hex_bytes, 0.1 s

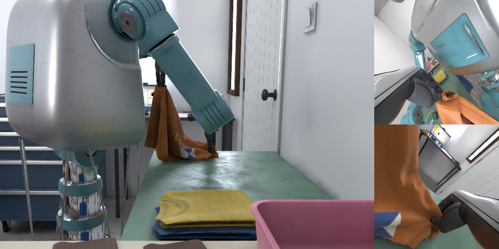R 95 286 1226, 0 100 0, 12 0 99, 0, tips 17 45 121, 20 59 126, 4 54 123. L -99 24 1182, 0 97 -25, -7 25 97, 0, tips 13 -44 122, 21 -55 124, 5 -54 124. Base. Camera 1097, 0 15 99, 100 -1 0

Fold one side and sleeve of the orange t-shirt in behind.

7D88167D77E48037FFFFF8008008008008008008008008007FE8167E8800800800FFF800800800800800800800800800800800800
